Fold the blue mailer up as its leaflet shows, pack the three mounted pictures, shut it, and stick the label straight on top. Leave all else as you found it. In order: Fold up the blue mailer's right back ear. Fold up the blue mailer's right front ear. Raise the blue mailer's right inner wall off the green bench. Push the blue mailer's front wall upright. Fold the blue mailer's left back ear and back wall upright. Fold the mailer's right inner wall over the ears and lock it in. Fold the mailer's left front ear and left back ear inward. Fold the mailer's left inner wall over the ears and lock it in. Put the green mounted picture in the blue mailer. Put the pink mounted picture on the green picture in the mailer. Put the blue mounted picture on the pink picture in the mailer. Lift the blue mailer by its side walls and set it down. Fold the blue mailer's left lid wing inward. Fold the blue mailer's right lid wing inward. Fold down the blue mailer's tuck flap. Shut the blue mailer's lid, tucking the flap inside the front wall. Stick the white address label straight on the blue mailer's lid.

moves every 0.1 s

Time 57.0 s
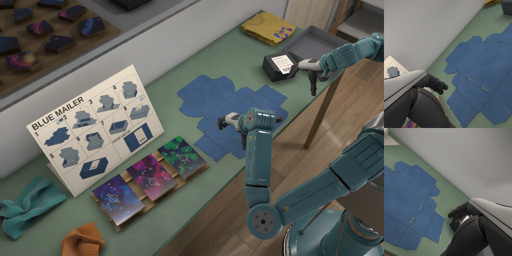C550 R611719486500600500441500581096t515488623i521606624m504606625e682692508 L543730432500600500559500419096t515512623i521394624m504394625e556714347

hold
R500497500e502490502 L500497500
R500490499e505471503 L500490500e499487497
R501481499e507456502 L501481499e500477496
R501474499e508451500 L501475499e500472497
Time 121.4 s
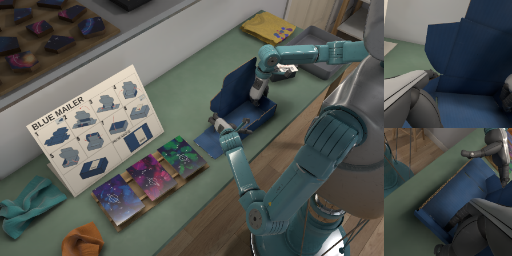C550 R581755500533589531435546439017t515524624i515570625m507543574e648703513 L548754466557557559578486439096t515536606i521370607m504370608e559723352

hold
Rt500501500
Rt500505500i501500500 Li500503502
hold
Rt500504500
Rt500504500
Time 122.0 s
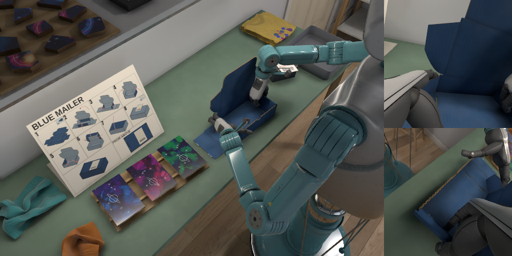C550 R581755500533589531435546439013t515529624i515570625m507543574e648703513 L548754466557557559578486439096t515536606i521370607m504370608e560723352

Ri500501500
Rt500503500
Rt500504500
Rt500501500 Lt488495501
Rt501505498i501493499m500500499 Li500504502
Rt501506498i501492499m500500497
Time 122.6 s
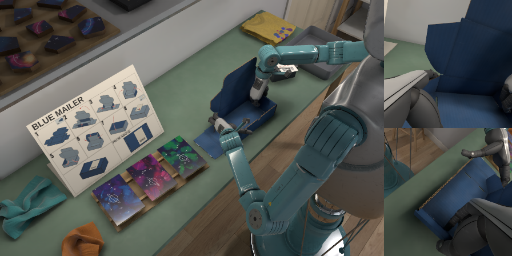C550 R581755500533589531435546439008t515534624i516570625m507543574e648703513 L548754466557557559578486439096t514537605i521371607m504370608e559723352

Rt501507498i501491498 Lt489495502m500499500
Rt500507498i500492498m500500497 Lm500499500
Rt501507498i501491498m500500498
Rt501508498m500500498 Li500503503m500501500
Rt500509498i501491498m500500498 Lt490495503m500501500
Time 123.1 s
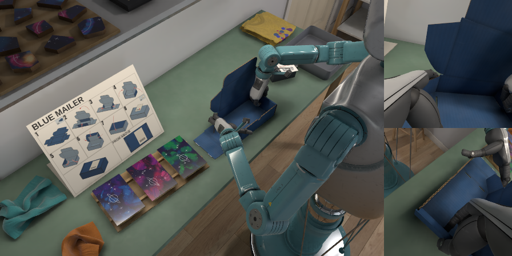C550 R581755500533589531435546439004t516536623i516566624m507543570e648703513 L548754466557557559578486439096t514537606i521370607m504369608e560723352

Rt501510497i501490498
Rt501511496i501489497
Rt501512496i501489497m500501499
Rt501513496i501490497
Rt501514496m500500499
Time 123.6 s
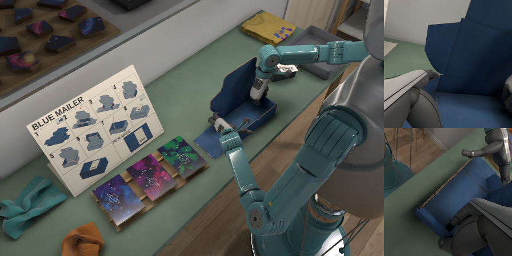C550 R581755501533589531435546439000t515538623i516561624m507544568e648703513 L548754466556557559578486439096t515536607i521370607m504370608e560723352

Rt502515495i502489496
Rt502516494i502487496m500500499 Li500503502
Rt502517493i502486495
Rt502518493m500501499 Lt489496502
Ri503485495m500500499 Lt489496501
Rt502519492i503484494
Rt502520491i503483493m500500499
